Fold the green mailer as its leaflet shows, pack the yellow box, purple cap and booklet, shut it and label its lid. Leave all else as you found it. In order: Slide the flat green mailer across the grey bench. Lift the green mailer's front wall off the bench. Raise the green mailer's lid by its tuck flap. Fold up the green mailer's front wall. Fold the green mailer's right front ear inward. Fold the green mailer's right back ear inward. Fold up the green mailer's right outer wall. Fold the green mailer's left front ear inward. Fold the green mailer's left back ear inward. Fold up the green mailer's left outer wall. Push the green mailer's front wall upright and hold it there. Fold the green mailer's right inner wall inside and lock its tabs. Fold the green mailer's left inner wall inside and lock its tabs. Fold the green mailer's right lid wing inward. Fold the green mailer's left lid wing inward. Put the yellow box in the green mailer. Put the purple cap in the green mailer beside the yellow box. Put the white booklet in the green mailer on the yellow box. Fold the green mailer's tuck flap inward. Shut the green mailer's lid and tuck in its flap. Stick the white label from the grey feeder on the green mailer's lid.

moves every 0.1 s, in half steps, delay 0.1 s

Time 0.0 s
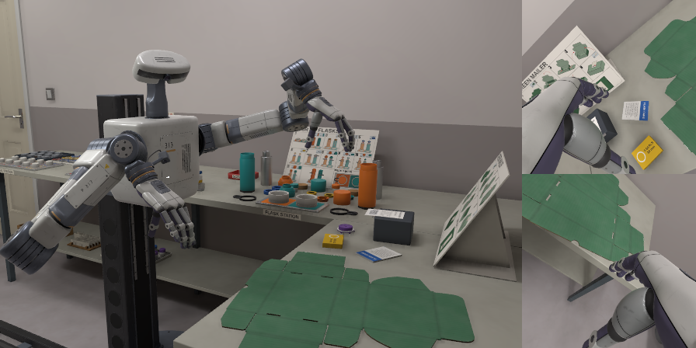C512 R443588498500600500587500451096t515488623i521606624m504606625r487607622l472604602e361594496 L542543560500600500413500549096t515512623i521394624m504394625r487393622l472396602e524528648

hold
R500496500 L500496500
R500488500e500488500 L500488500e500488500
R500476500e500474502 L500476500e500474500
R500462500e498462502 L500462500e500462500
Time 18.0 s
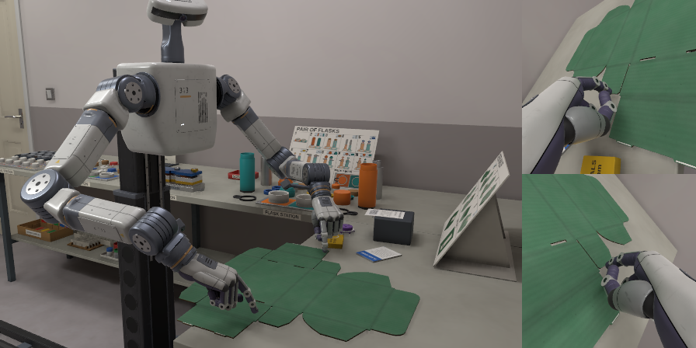C512 R477612455515599499599485495000t533578595i529606623m506540564r490538559l478537554e375562495 L540612553501599487483513598000t533422594i529395622m506460564r490462559l478463555e516573662

R429504563503484483500 L489484414511532512500
R428514567503484485500 L488494411509532513500
R428514567503484485500 L490496408509532513500
R428514567503484483500 L490498408509532513500
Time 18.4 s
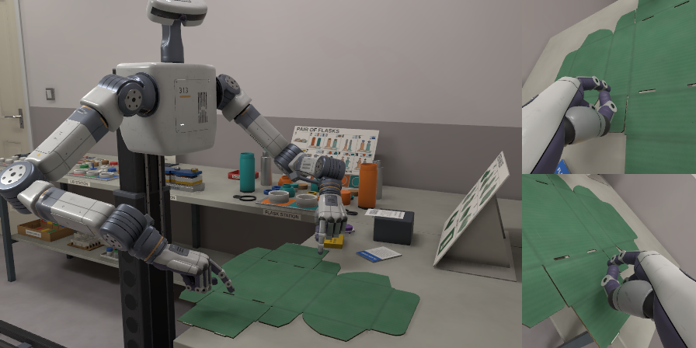C512 R463611468526597502597474505000t533578595i528609622m506540564r490538559l478537554e357559503 L537607536491599494504506600000t533422594i529390621m506460564r490462559l478463555e523567641

R428514567503484483500 L488500409508532511500
R433514562503484485500 L488512421508526509500
R437514562502484487500 L491524433506522509500
R441522561501488485500 L496540460505514505500e477452415
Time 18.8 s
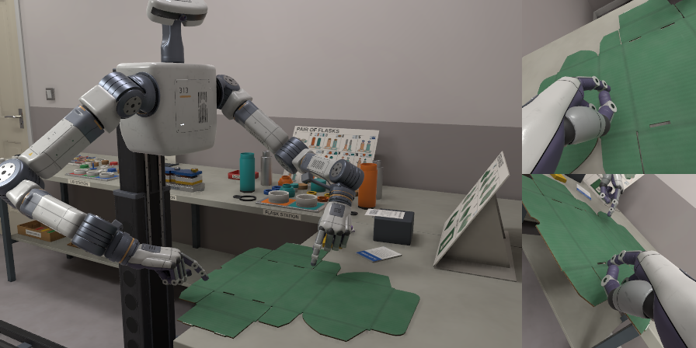C512 R448614482536593507592463516000t533578595i528609622m506540564r490538559l478537554e345561518 L534608518482598504526501597000t533422594i529390621m506460564r490462559l478463555e521558614

R444536564503492485500 L499552486e484470452
R463558560503502485500 L505550503e490490482
R490578551502512487500 L503538505e492500491
R515576532502514491500 L505524505e497502496
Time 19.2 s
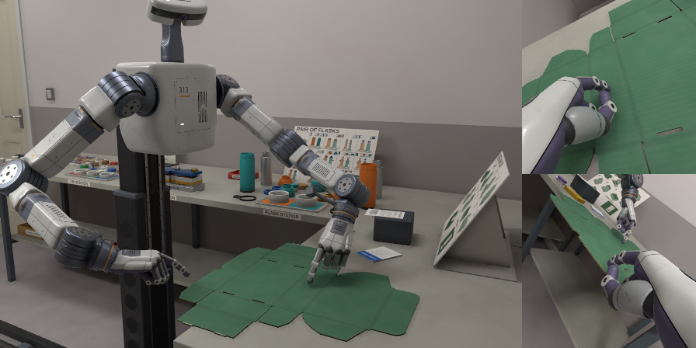C512 R438621495546588510586453519000t533578595i528609622m506540564r490538559l478537554e341565536 L533617513480598507532500595000t533422594i529390621m506460564r490462559l478463555e517550601

R529556515502510498500 L503522505e500500498
R531532502500506500500 L501520504
R522518498 Li497504501
R512508500500502500500 L498518502i496504502
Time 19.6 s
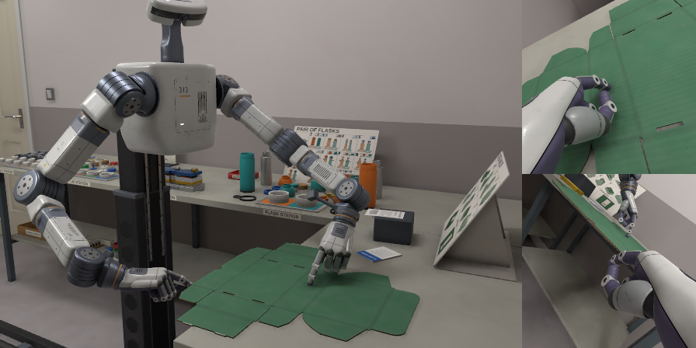C512 R442633500550586507586450512000t533578595i528609622m506540564r490538559l478537554e346572544 L534618513479598504532503595000t533422594i531387620m506460564r490462559l478463555e518550601

Li496505502
R502502498 Li495504502
Li495506502
Li495506503
Li495506503
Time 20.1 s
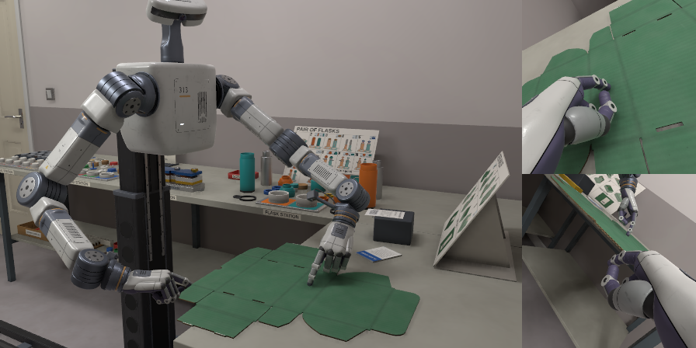C512 R443634500550586506586450512000t533578595i528609622m506540564r490538559l478537554e347573544 L534618513479598503532504595000t533422594i530388620m506460564r490462559l478463555e518551601

Li495507503
R501502496
Li495506502
R501502496 Li494507502
hold
Li494508503
R504502497
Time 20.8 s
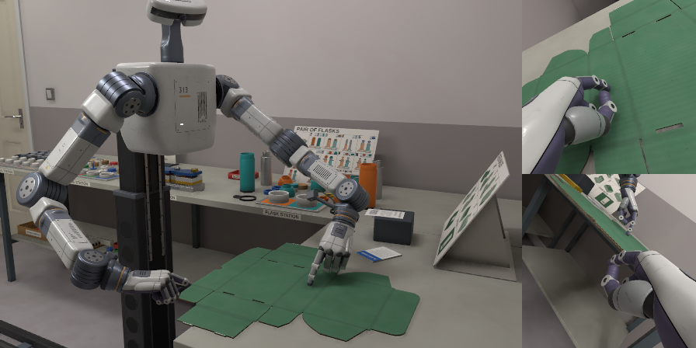C512 R443634500550586506586450512000t533578595i528609622m506540564r490538559l478537554e347573544 L533618513479598503532504595000t533422594i529389621m506460564r490462559l478463555e517551601

R510502498
R514500499
R520488500 Li495508503
R520474500
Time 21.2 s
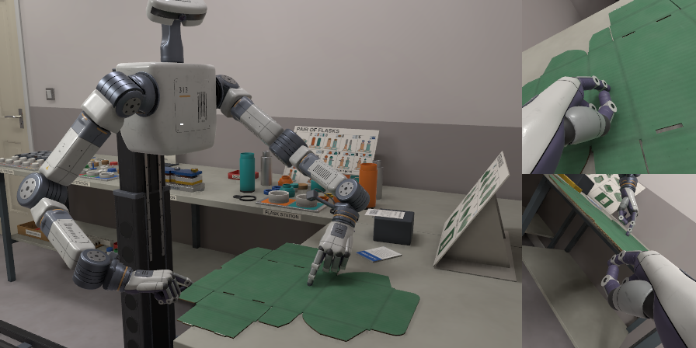C512 R445633500550586506586450511000t533578595i528609622m506540564r490538559l478537554e348574543 L533618513479598503532504595000t533422594i529389621m506460564r490462559l478463555e517551601

R514456499 Li495509503
R507438496
R509420494i500502499e466464474
R516408491
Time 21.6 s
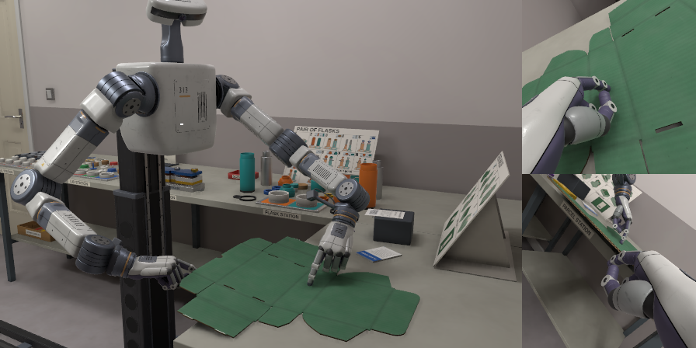C512 R447622500550586506586450512000t533578595i529609622m506540564r490538559l478537554e345571541 L533618513479598503532504595000t533422594i529389621m506460564r490462559l478463555e517551601

R525404485
R535406481
R544410475502498500500 Li495509503
R553416469502496500500i500503499
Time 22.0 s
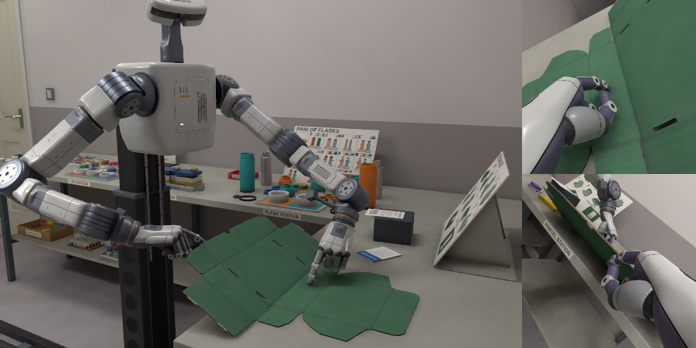C512 R453602497550587506586450512000t533578595i529609622m506540564r490538559l478537554e340563532 L533618513479598503532504595000t533422594i529390621m506460564r490462559l478463555e518551601

R560422462500492500500e529474409
R563430459500490500500
R563444457502488500500 Li495510503
R557458460502486500500
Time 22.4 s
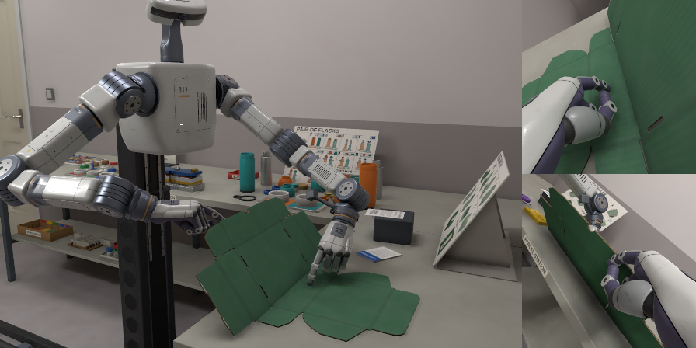C512 R465586490549587509585450517000t533578595i529610621m506540564r490538559l478537554e346558514 L533618513479598503532504595000t533422594i529390621m506460564r490462559l478463555e517550601

R541472471500490500500i500502499
R523486483500494500500
R502500498500500500500 L503518505
R484514509500506500500 L503516505
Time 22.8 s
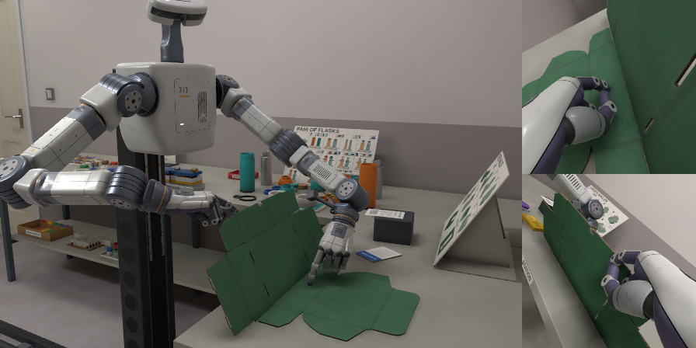C512 R472581485548587513584450523000t533578595i529610621m506540564r490538559l478537554e355557503 L533618512479598503532504595000t533422594i529390621m506460564r490462559l478463555e517550601

R464532524500512500500 L503514505
R450546535502514500500 L503512505e505490497
R439562541502516500500i499501500 L503510504e507488496
R434570538500512500500 L505508503e505490497
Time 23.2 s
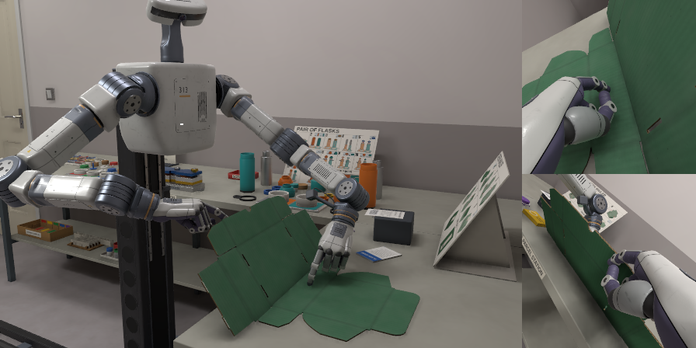C512 R463588491549587509585450516000t533578595i529611621m506540564r490538559l478537554e348558512 L533617512479598504532503595000t533422594i528391621m506460564r490462559l478463555e518550601

R428572527499502504500 L504502501e504492497
R427556511498488509500i499500500 L502492500i496508502
R433524493498476511500i500499500 L499468496
R451490479496468513500 L500442502i499504501
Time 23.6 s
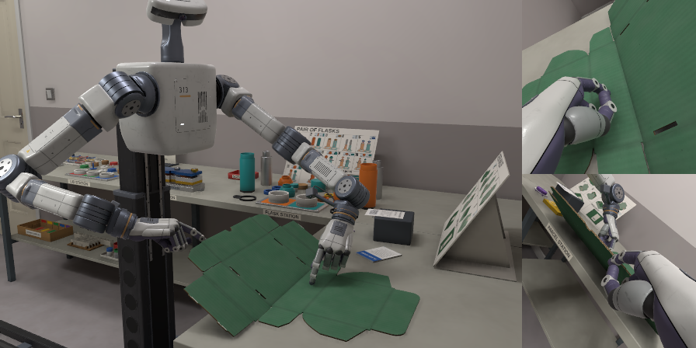C512 R448601495546588509586453518000t533578595i528611621m506540564r490538559l478537554e339560528 L533616512480598506532501595000t533422594i524398624m506460564r490462559l478463555e519548602

R482462469496464513500 L511424524i503494498
R518450468496466513500i500499500e528454394 L521426553i505492498
R557446468495478515500 L528444580500498500500i504492498
R582452471495494515500 L527468596499496496500
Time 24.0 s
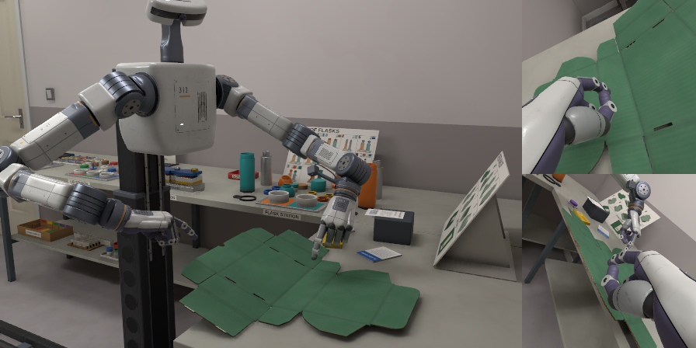C512 R446593490535592516583461539000t533578595i529610621m506540564r490538559l478537554e341552515 L536601519481598507532500595000t533422594i527393622m506460564r490462559l478463555e528546612

R595462477495508513500 L519492606498492492500i501498499
R598472482496516511500 L507508609496490489500
R599476484496520509500 L502518610495488485500e514508634
R599480484496524509500 L501522608497486484500
